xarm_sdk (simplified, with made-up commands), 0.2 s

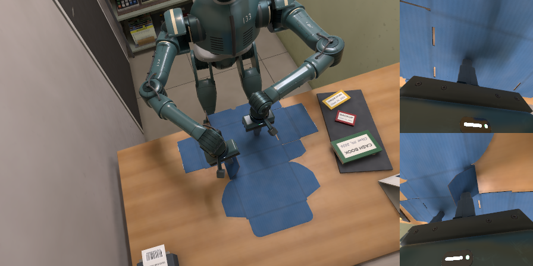R 583 -124 54, -3 27 -96, 8 -96 -27, 0. L 471 14 15, 0 0 -100, 10 -100 0, 0. Base. Camera 960 -185 971, -49 -3 -87, 18 98 -13
right.set_servo_cartesian([582.9, -123.6, 54.2, -164.5, 0.5, 5.1])
right.set_gripper_position(0)
left.set_servo_cartesian([471.5, 13.8, 14.9, 179.9, -0.2, 5.5])
left.set_gripper_position(0)
base.move(0.0, 0.0, 0.0)

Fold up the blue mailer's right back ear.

right.set_servo_cartesian([581.7, -107.3, 31.0, -164.4, 0.6, 5.1])
right.set_gripper_position(3)
left.set_servo_cartesian([471.5, 13.5, 8.0, 179.8, -0.1, 5.4])
base.move(0.0, -0.1, 0.0)
